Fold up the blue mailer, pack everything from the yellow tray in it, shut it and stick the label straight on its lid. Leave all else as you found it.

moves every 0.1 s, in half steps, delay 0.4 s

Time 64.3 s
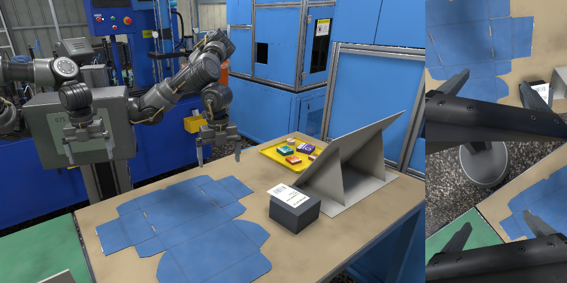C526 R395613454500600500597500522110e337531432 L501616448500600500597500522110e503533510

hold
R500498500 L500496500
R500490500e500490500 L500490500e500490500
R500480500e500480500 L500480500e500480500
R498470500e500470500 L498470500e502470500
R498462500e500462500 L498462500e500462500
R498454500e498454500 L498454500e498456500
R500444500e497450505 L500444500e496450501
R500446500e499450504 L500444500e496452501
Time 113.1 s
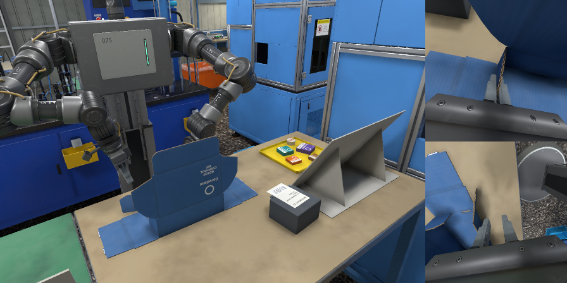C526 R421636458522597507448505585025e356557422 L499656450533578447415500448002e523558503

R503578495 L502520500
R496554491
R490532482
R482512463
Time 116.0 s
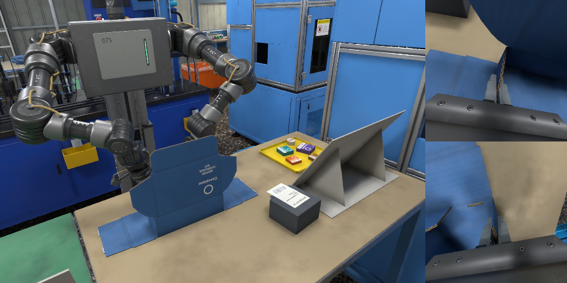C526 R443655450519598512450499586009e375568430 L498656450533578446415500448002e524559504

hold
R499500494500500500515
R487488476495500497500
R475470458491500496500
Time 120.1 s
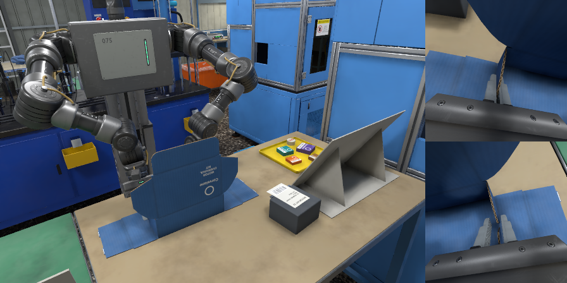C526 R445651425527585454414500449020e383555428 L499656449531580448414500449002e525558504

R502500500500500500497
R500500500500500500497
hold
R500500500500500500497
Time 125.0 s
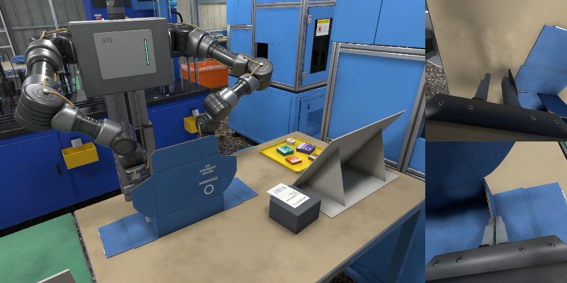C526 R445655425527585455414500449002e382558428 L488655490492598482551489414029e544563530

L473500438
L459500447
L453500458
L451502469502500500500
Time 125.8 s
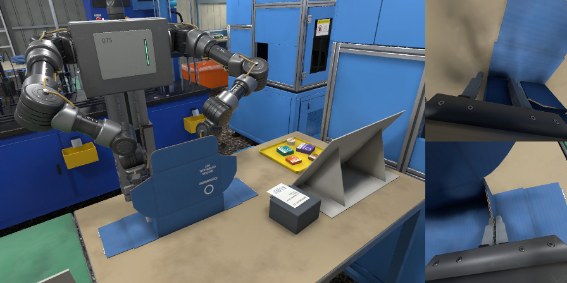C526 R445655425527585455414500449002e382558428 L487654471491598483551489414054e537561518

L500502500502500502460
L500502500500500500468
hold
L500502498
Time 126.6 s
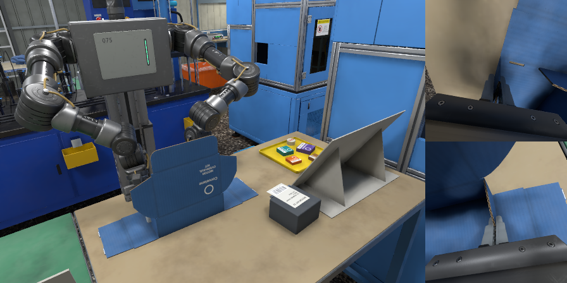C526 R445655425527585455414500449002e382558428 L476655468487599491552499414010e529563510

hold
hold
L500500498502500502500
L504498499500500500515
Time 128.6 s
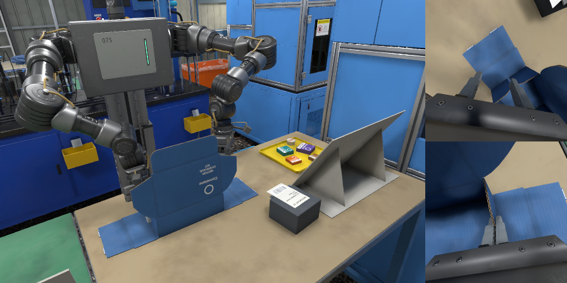C526 R445655425527585455414500449002e382558428 L509636473504598482464485408060e546541522

L581566539503520493500
L577570540502508498500
L551550529
L521520512
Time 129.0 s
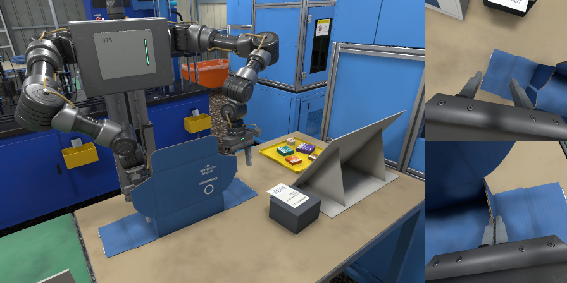C526 R445655425527585455414500449002e382558428 L524638474513597481419499441060e549539528

hold
hold
hold
hold
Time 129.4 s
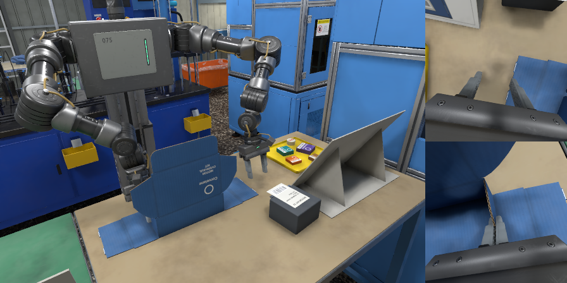C526 R445655425527585455414500449002e382558428 L539651482514597482414503449060e553544537

hold
L500502498
hold
L500502500
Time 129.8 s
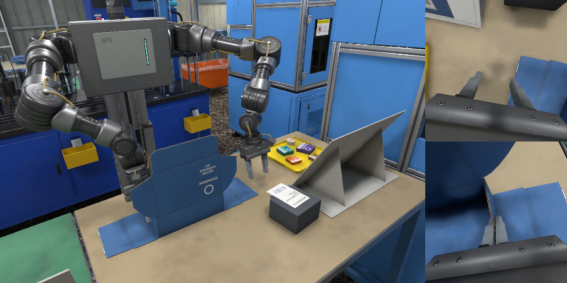C526 R445655425527585455414500449002e382558428 L539651482514597482414503449060e553545537

hold
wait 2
L497522496
L493540493
L491542494
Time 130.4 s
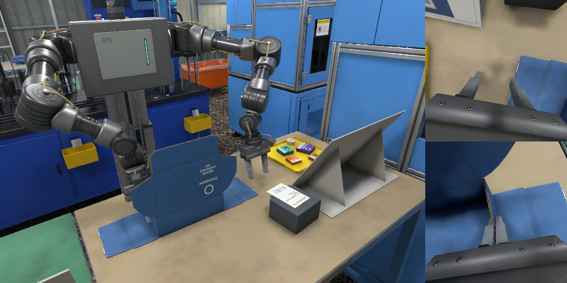C526 R445655425527585455414500449002e382558428 L539651482514597482414503449060e553545537

L495528495
L497516496
L495510497
L495504495
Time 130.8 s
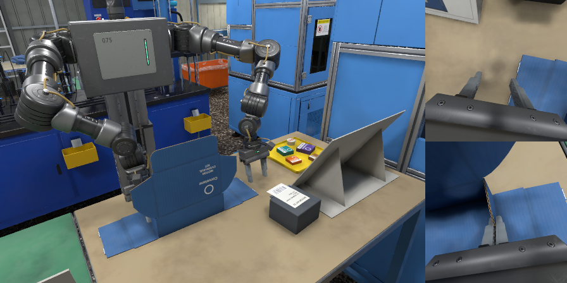C526 R445655425527585455414500449002e382558428 L538655482514597482414503449060e552547536

L495502495
L493502493500500500500
L493500493
L493498493
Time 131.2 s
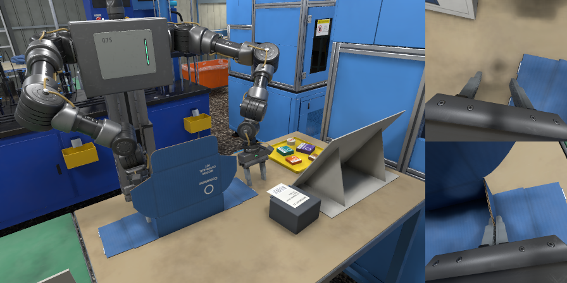C526 R445655425527585455414500449002e382558428 L537659482514597482414503448060e551550535

L490494492
L490488492
L490482492
L488476490
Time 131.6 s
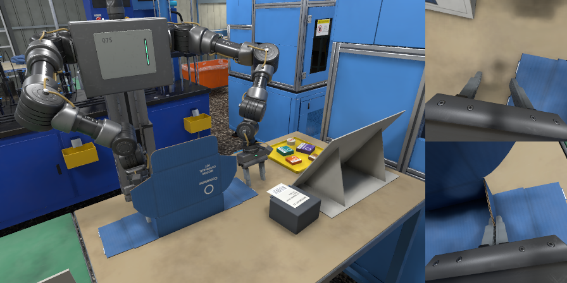C526 R445655425527585455414500449002e382558428 L537659481514597482414503448060e551550534

L485472489498500502500
L481468487
L479468486e500476490
L474468483
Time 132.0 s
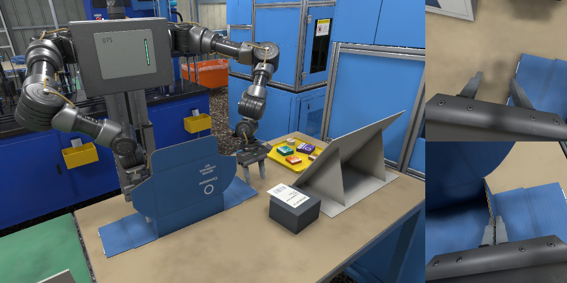C526 R445655425527585455414500449002e382558428 L536656481515597482415504448059e551549534

L474472481
L478484484
L485496489
hold
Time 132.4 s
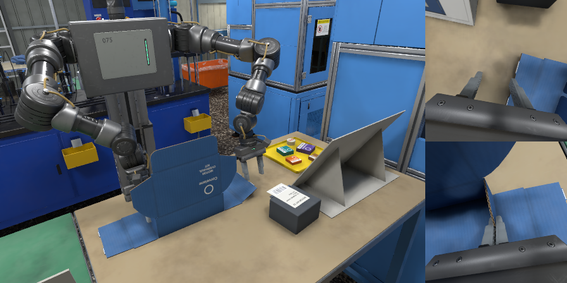C526 R445655425527585455414500449002e382558428 L535651480515597482415504448059e551545533

hold
L504508501
L516514509
L525530515
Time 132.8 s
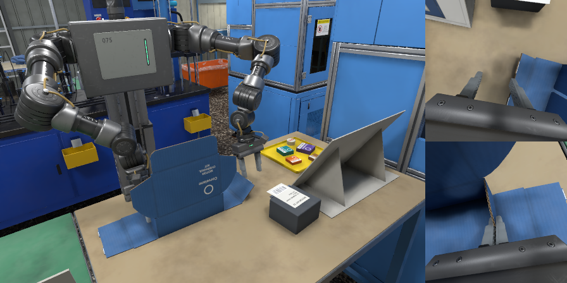C526 R445655425527585455414500449002e382558428 L532646478515597482415503448059e551543531

L527540515
L520546510
L513544505
L504532499
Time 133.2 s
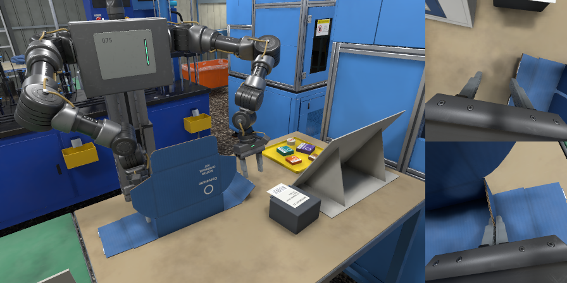C526 R445655425527585455414500449002e382558428 L534648480515597481415503448060e551543533

L499520496
L490508492
L484502491
L483488487493502504500
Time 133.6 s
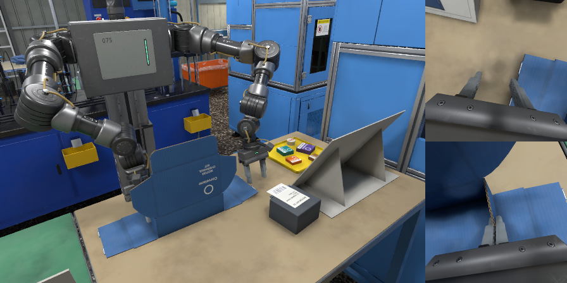C526 R445655425527585455414500449002e382558428 L538657482514597482414503448060e552548535

L483476485486504511500
L480470480475508519500
L479470476468512525500
L476470470462516526500
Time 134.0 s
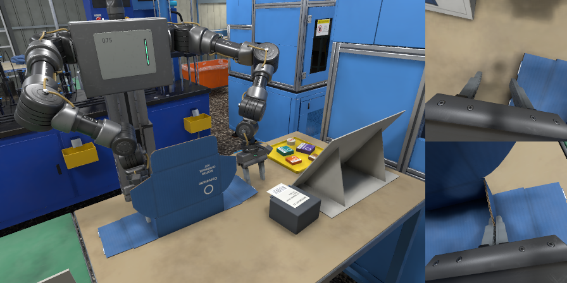C526 R445655425527585455414500449002e382558428 L536658481515597481415503448059e551550534

L473466465460516524500
L470456463466512513500e511498547
L468448462472508504500e507492523
L461444459483504497500e503482495
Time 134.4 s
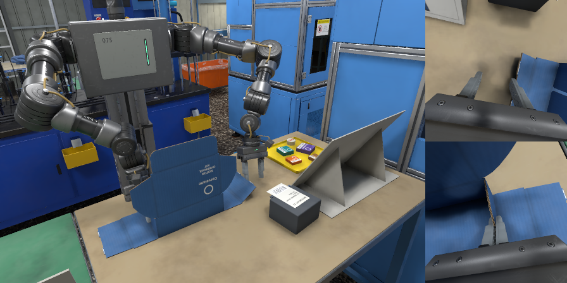C526 R445655425527585455414500449002e382558428 L533652478501593464413483454060e555549544

L455450456
L444458456
L438466455
L434478454
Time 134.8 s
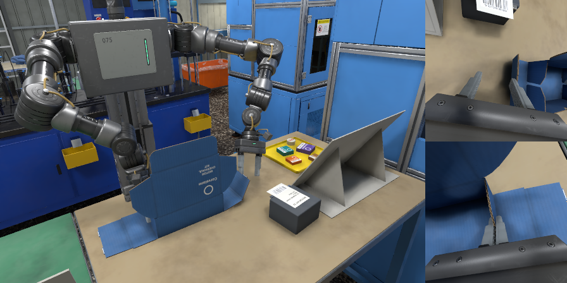C526 R445655425526585455414500449002e382558428 L528643471491583446411469466060e558548554

L431488453
L432504454
L435514458
L439520461e467518437
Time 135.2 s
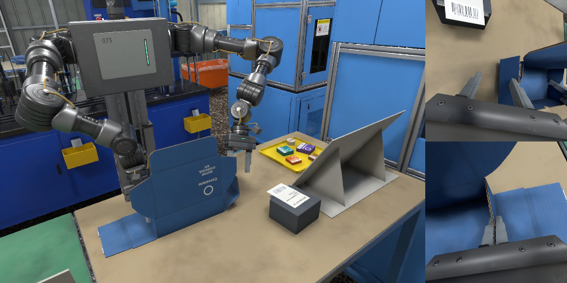C526 R445655425526585455413500450002e382558428 L517635464492583444411469467060e556546547

L444522466e468516443
L449528480e468522453
L454534493502498500500e473526465
L465532497506494491500
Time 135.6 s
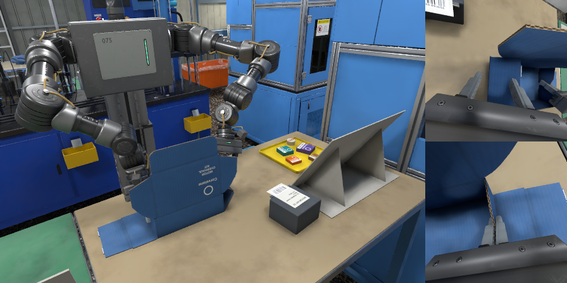C526 R445655425526585455414500450002e382558428 L503635456492583444411469467060e551548535

L480526492513490481493
L494524491517484474500
L505530493518482470483
L509542496519482472500
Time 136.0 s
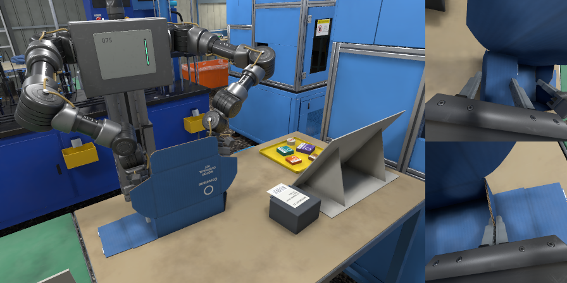C526 R445655425527585455414500449002e382558428 L493640452493583445411469466060e545552525

L512550498515486475486
L517544503511490484500
L511532504503496495490
L518522507502500500489
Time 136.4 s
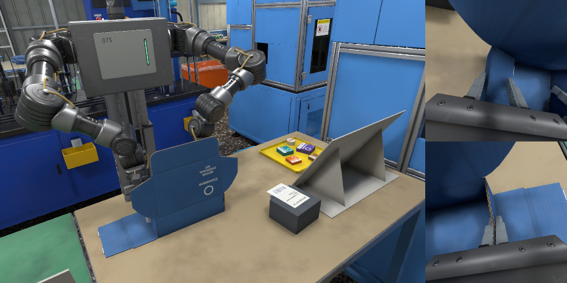C526 R445655425527585455414500449002e382558428 L492645452513588454412489454044e535553511

L518516507500500500490
L516514507502500500490
L513510504502498500491
L511508504502498500492
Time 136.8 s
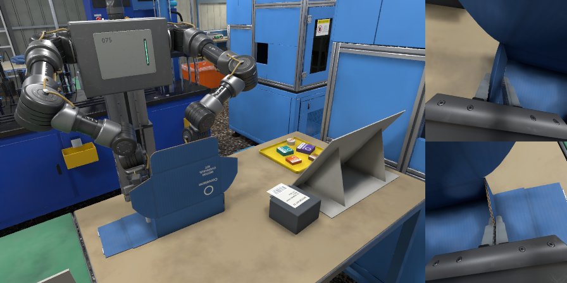C526 R445655425527585455414500449002e383558428 L495651452524588459414500449023e526557504

L509506502502500498493
L508506500502500498494
L506506501502498498495
L506504501502498500495
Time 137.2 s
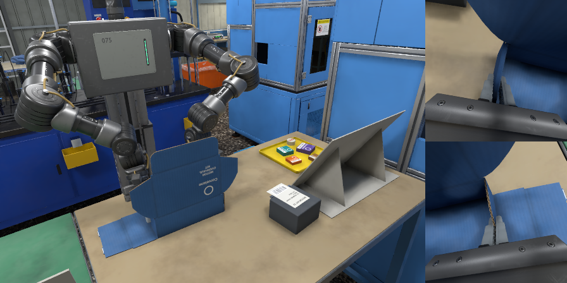C526 R445655425526585455414500450002e382558428 L496652453523588459414499449012e528557506

L506504499502498500495
hold
L506504499
hold
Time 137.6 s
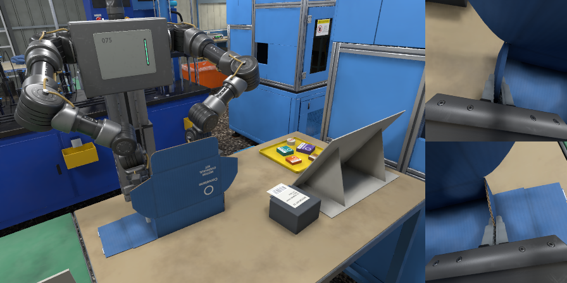C526 R445655425527585455414500449002e382558428 L496652453523588459414499449009e528557506

hold
hold
hold
L506504499500498500509
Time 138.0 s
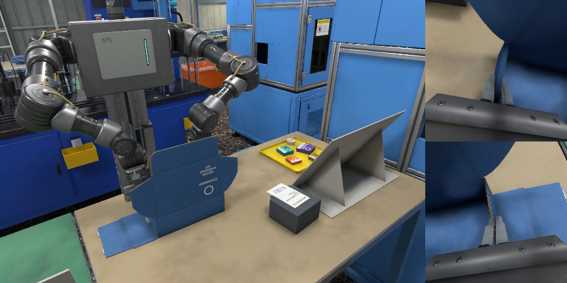C526 R445655425527585455414500449002e382558428 L496652453523588460414500449008e528557506

hold
hold
L506506499
L506510499
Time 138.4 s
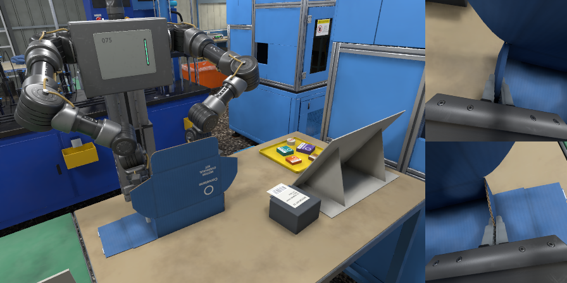C526 R445655425527585455414500449002e382558428 L496652454524588460414500449008e528557506

L506514499
L506518499
L506520499
L506520499
L504520499
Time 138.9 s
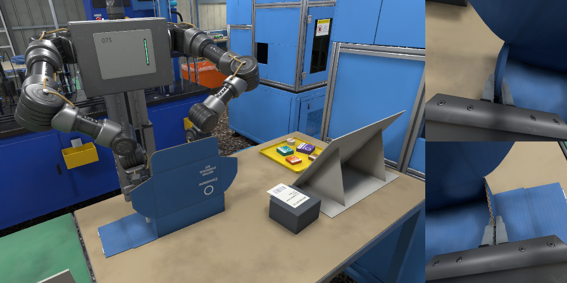C526 R445655425527585455414500449002e382558428 L496652453524588459414500449009e528557506

L504522499
L506524499
L506526499
L506528499
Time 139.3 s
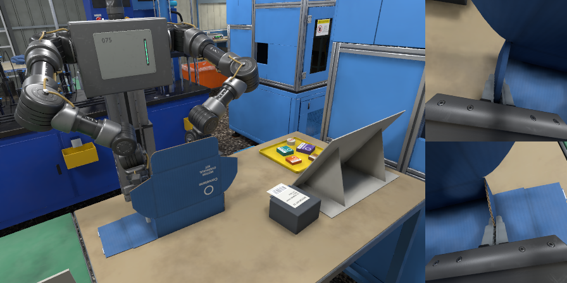C526 R445655425527585455414500449002e383558428 L496654453524588459414500449009e528559506

R503504495500500500500 L503504495500500500500
L505502495498500498500
L505500495
hold
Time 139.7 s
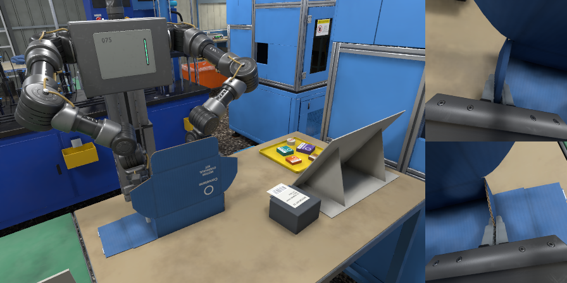C526 R445655425527585455414500449002e383558428 L496655454523589461414500449009e527559506

hold
R500504500
hold
L504506499495500497500
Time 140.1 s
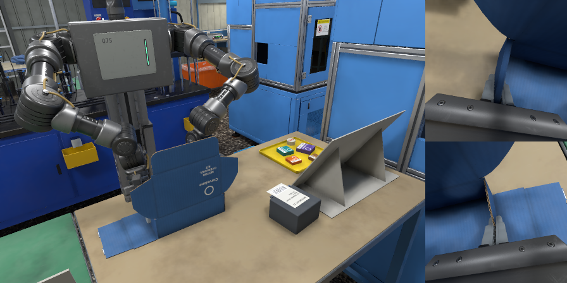C526 R445655425526585455414500449002e382558428 L496655453522590462414500449009e527559506

L504510499
L504516499
L506520499
L506524499
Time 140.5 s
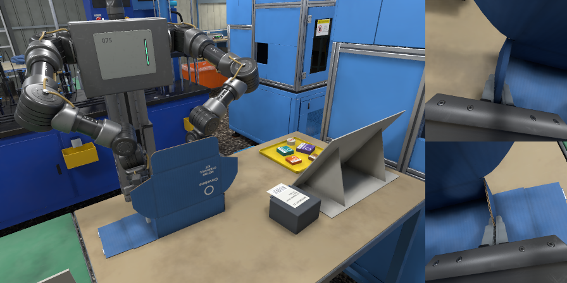C526 R445655425526585455414500450002e382558428 L496655453522590462414500449009e527559506

L506528499
L506530499
L506532499
L506536499
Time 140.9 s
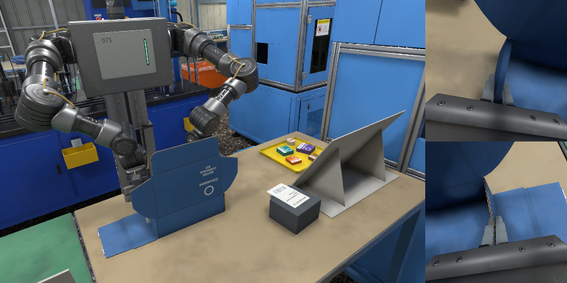C526 R445655425526585455414500450002e383558428 L496655453522590462414500449009e527559506

R504502497500500500500 L504502497500500500500
hold
hold
hold
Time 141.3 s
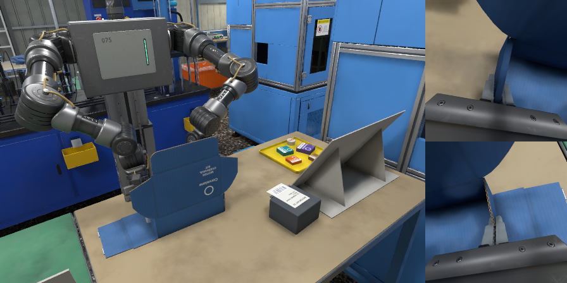C526 R445655425526585455413500450002e383558428 L496656453522590463414500449010e527559507

hold
R500504500 L502504498
L502504498498500498515
L502498500493500495500
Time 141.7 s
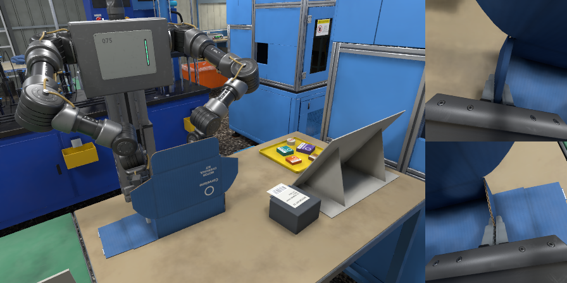C526 R445655424526586455413500450002e383558428 L496656453521591465414500449009e527559506

L504490501486498493500
L504488501488498492500
L504490501
L504492499
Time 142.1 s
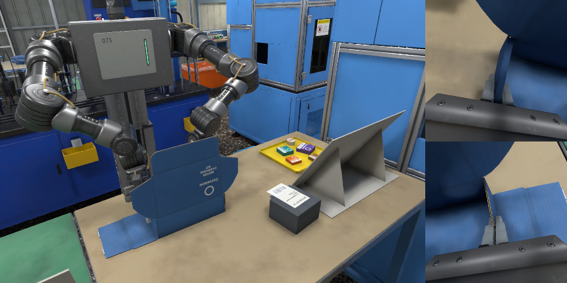C526 R445655424526585455413500450002e383558428 L496656453521591464414500449009e527559506

hold
hold
hold
hold
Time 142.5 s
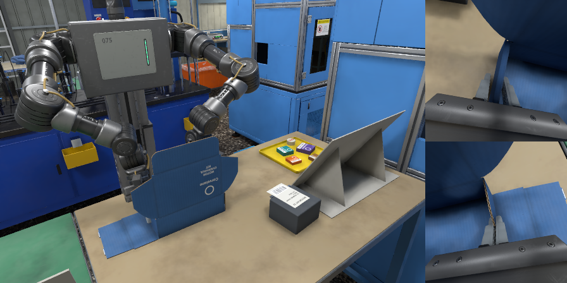C526 R445655425526586456414500449002e383557428 L497654453524588460414500449024e528559507

hold
hold
L500500502
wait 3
R500508498 L502496498495500497476
R500512498 L501492496489500494500
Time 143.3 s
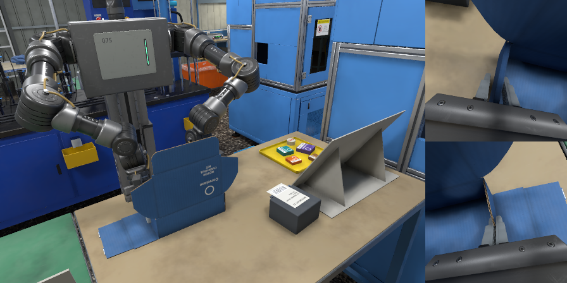C526 R445655425526586456414500450002e383558428 L497653454524588459414500449024e528559507

hold
hold
hold
hold
hold
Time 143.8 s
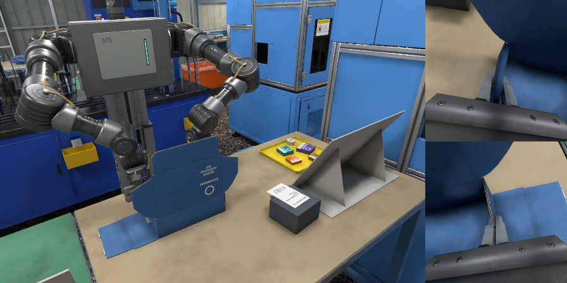C526 R445655425526586456414500450002e383558428 L497652453526585455414500449012e528559507

hold
L504500497500500500509
hold
L503504495
L504512497
L504518497
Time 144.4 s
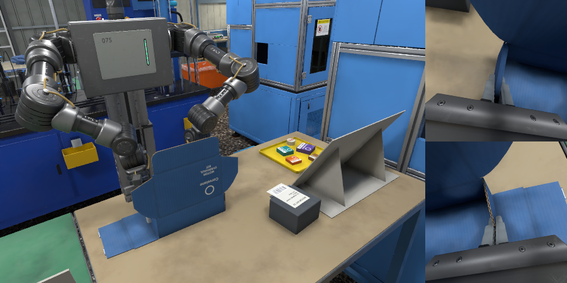C526 R445655425526586456414500450002e383558428 L497652453527585455414500449008e528559507

L504524497
L504528497
L504532497
L504534497
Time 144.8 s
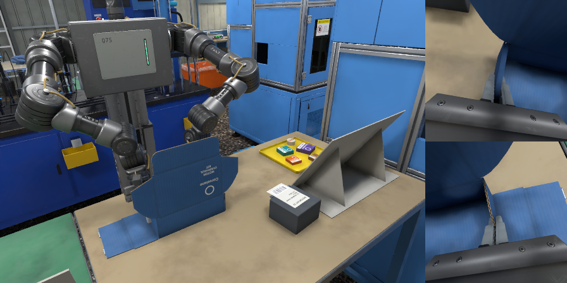C526 R445655425526586456414500450002e383558428 L497652453527585455414500449009e528559507

L503536495
L505536495
hold
hold
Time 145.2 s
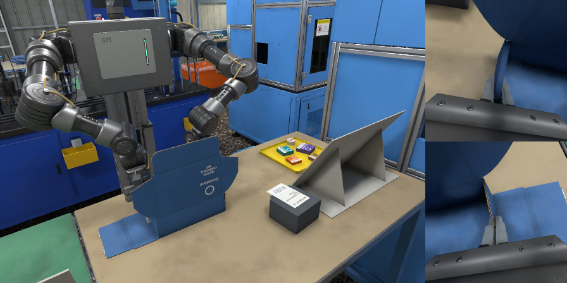C526 R445655425526586456414500450002e383558428 L497654453526586456414500449009e528560508

hold
hold
hold
L505530493491500494504
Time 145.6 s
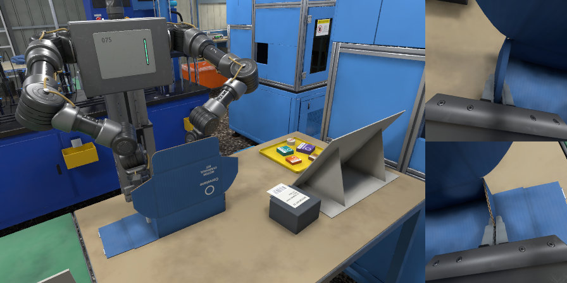C526 R445655425526586456413500450002e383558428 L497655454525587458414500449009e528560508

L505532493
hold
hold
hold
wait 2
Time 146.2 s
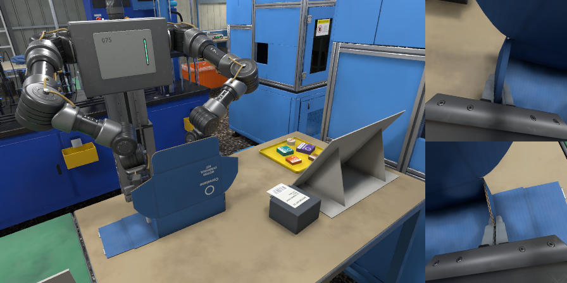C526 R445655425526586455413500450002e383558428 L497655454525588458414500449009e528560508

hold
L507532495492500489500
L509532496495500487510
L511534496496500482500
L512534498498500480506
L512532498498500480500
L512532498496500482500
L511534496493498485505
hold
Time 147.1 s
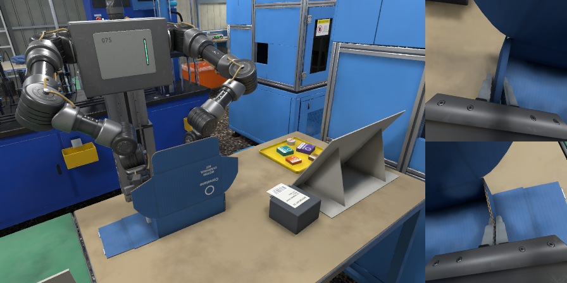C526 R445655425526586455413500450002e383558428 L497655454527588460414503449019e527561506

hold
L511534496491496487500
hold
hold
